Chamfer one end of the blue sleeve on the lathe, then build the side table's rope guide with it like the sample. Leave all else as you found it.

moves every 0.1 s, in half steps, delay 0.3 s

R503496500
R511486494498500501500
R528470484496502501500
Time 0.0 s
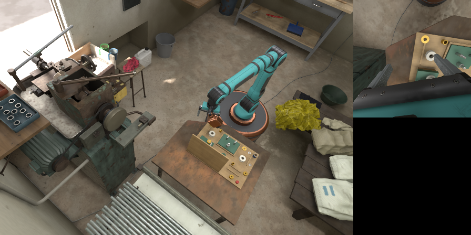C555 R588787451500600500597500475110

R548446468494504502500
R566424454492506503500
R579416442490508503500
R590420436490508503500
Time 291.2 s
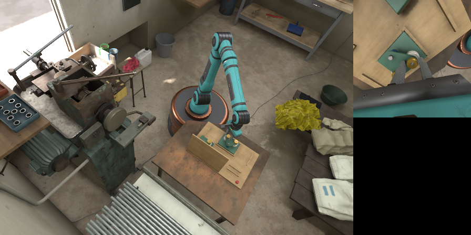C555 R629804427500600500451500587034

R500498503500412500500
hold
hold
hold
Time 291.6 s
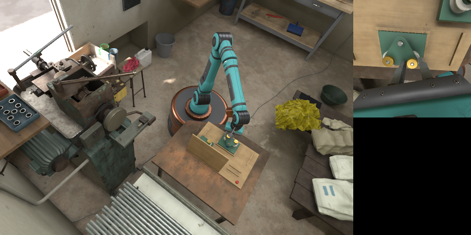C555 R629804427500600500403500523034

R498496501500500500500
hold
hold
R500498503500546500466
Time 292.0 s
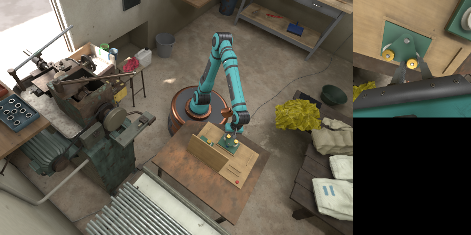C555 R629804427500600500400500505034

R500498503498592501500
R500498503498626501500
R500498503500632500500
R500498503500634500500
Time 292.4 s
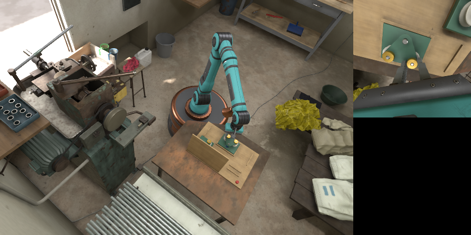C555 R628804427500600500402500519027

R500498503500634500500
R500498503500634500500
R501498502499634498500
R501498502499634498500
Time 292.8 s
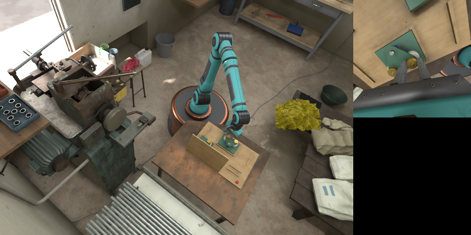C555 R628804427500600500447500585027

R501498502499634498500
R501498502500634500500
R501498502500634500500
R501498502500632500500
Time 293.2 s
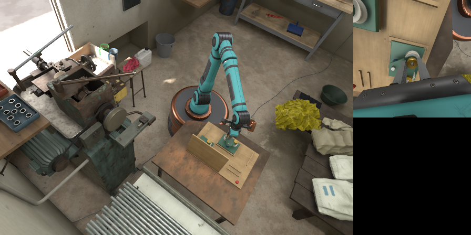C555 R628804427500600500537500593027

R501498502497632500500
R501498502497634500500
R501498502497634500500
R501498502498634501500
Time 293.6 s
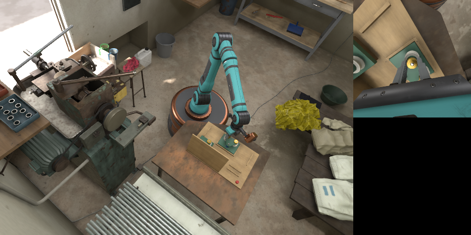C555 R628804427500600501593500536027

R498498501498634501500
R498498501500634500500
R498498501500634500500
R500498503500634500500
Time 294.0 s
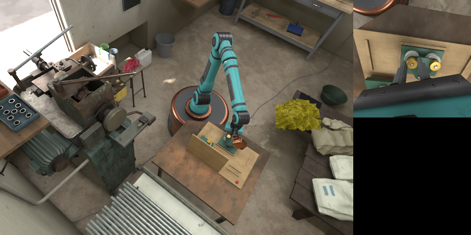C555 R629804427500600500589500455027

R500498503501634502500
R500498503501634502500
R500498503501632502500
R500498503501632502500
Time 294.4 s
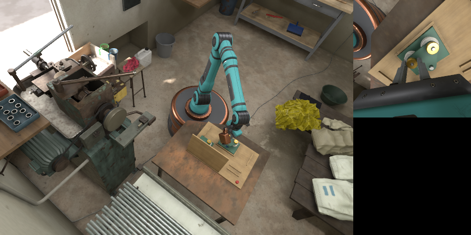C555 R629804427501600500536500407027

R500498503501634502500
R500498503500634500500
R500498503500626500500
R500498503500588500500
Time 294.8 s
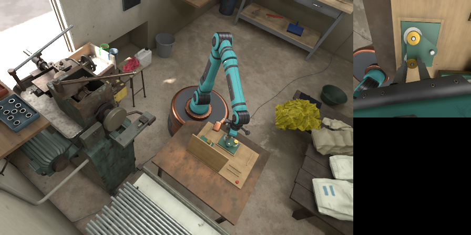C555 R629804427500600500456500410027

hold
hold
hold
hold
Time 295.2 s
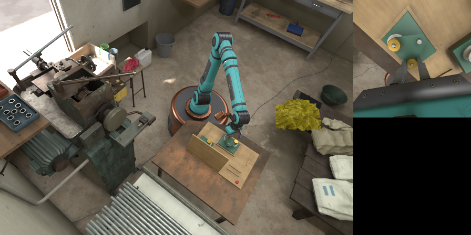C555 R629804427500600500409500458027

R500498503500454500510
R500498503500408500507
R500498503500376500500
R500498503500368500500
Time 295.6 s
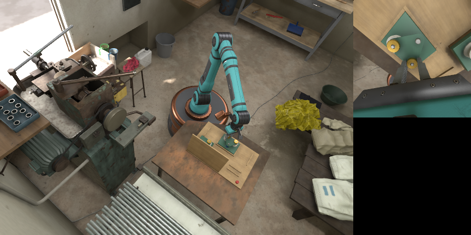C555 R629804427500600500409500459027

R500496503500366500500
R500496503500366500500
R500496503498366501500
R500498503498366501500
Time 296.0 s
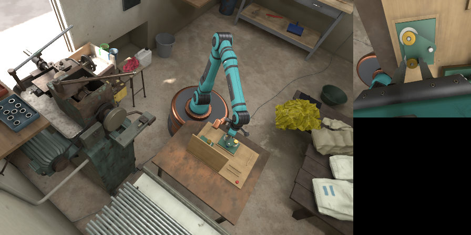C555 R629804427500600500461500408034

R500498503499366498500
R500498503499366498500
R498498501499368498500
R500496503500368500500
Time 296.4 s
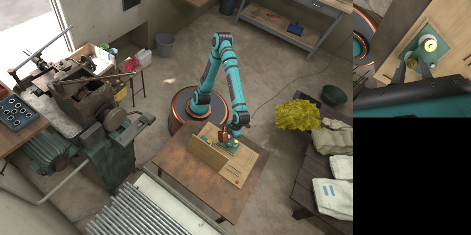C555 R629804427500600500542501409034

R500496503500366500500
R500498503500366500500
R500498503499366498500
R500498503499366498500
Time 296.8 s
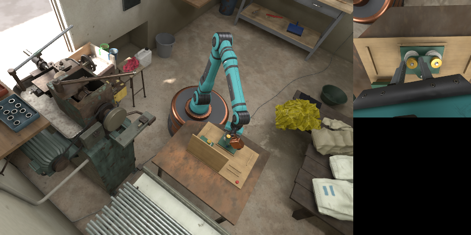C555 R629804427500600501595501469034

R498496501499366498500
R498496501500368500500
R498498501500368500500
R500498503500366500500
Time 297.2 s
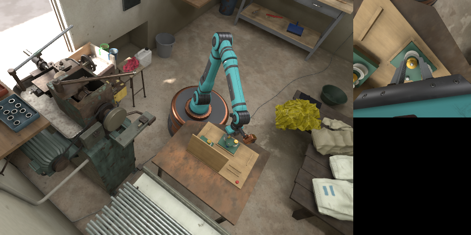C555 R629804427500600500586500550034

R500498503502366499500
R500498503501366502500
R501498502501368502500
R501498502500366500500
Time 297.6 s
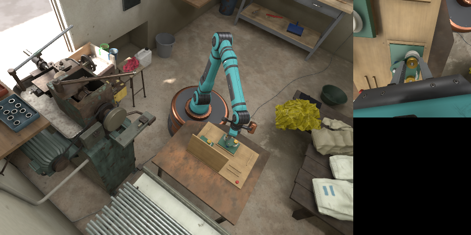C555 R628804427500600499521501598034

R500496503500366500500
R500498503500366500500
R500498503501368502500
R500498503501374502500
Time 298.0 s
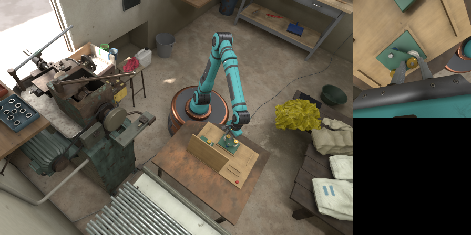C555 R629804427500600500434500575034

R500496503500412500500
R500496503500456500500
hold
hold
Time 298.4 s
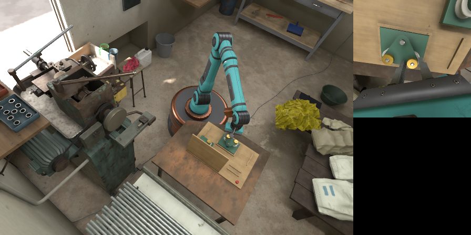C555 R629804427500600500401500515034

hold
R500498503500548500466
R500498503500594500500
R500498503500626500500
